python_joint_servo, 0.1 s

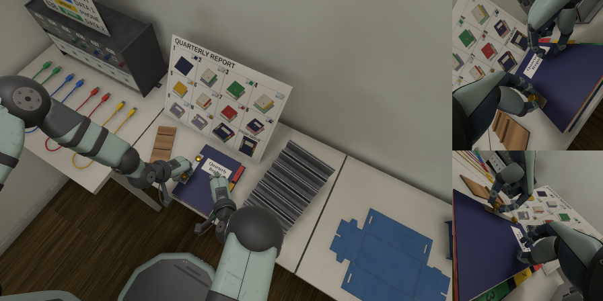R joints 89 -10 0 90 -46 52 -52, 496 10 45, 35 29 -89, 70 56 45, 16, tips 13 26 105, 20 55 106, 5 55 105, -8 33 56. L joints 99 19 30 107 14 38 -33, 470 115 52, -1 0 -100, -96 27 1, 13, tips 13 -25 104, 20 -49 105, 5 -52 105, -9 -37 47. Torso joints 783. Base. Camera 306 -150 841, 36 22 -91, 48 -88 -2
right.servo_j([1.551, -0.180, -0.007, 1.565, -0.802, 0.914, -0.908])
right.gripper.move(0.016)
right.move_thumb(0.013, 0.026, 0.105)
right.move_index(0.020, 0.055, 0.106)
right.move_middle(0.005, 0.055, 0.105)
right.move_ring(-0.008, 0.033, 0.056)
left.servo_j([1.730, 0.323, 0.520, 1.870, 0.236, 0.665, -0.570])
left.gripper.move(0.013)
left.move_thumb(0.013, -0.025, 0.104)
left.move_index(0.020, -0.049, 0.105)
left.move_middle(0.005, -0.052, 0.105)
left.move_ring(-0.009, -0.037, 0.047)
torso.move(0.783)
base.move(0.000, 0.000, 0.000)

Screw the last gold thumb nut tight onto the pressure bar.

right.servo_j([1.520, -0.179, -0.012, 1.534, -0.791, 0.908, -0.907])
right.gripper.move(0.042)
right.move_thumb(0.011, 0.000, 0.105)
right.move_index(0.020, 0.055, 0.105)
right.move_ring(-0.008, 0.033, 0.055)
left.servo_j([1.721, 0.321, 0.517, 1.858, 0.229, 0.661, -0.575])
left.gripper.move(0.000)
left.move_thumb(0.014, -0.040, 0.099)
left.move_index(0.019, -0.044, 0.103)
left.move_middle(0.005, -0.044, 0.101)
